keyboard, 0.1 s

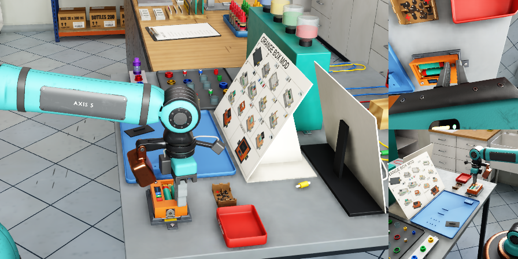R -26 702 1043, 0 100 0, 27 0 -96, 15. Camera 756, 0 45 89, 100 -1 0

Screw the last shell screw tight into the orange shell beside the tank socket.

> q9
